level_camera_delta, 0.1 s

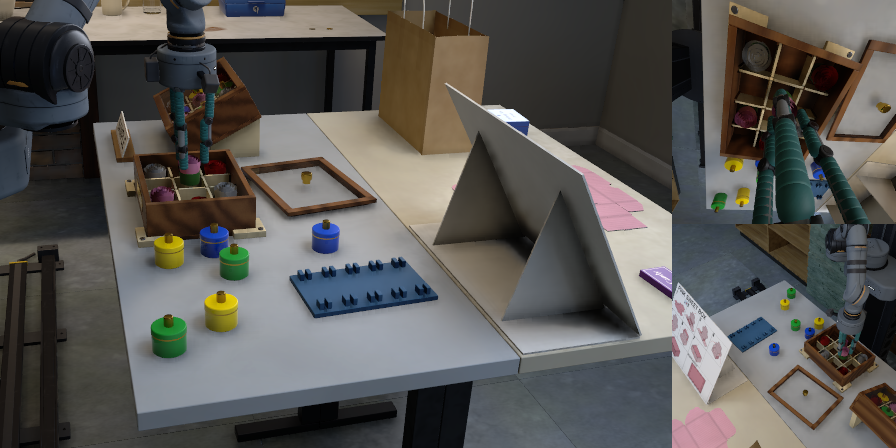R -237 541 1417, 0 100 1, 22 -1 98, 37. Base. Camera 1435, 2 42 91, 100 -5 0

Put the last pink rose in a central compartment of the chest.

R500518500500500500498 B500500500
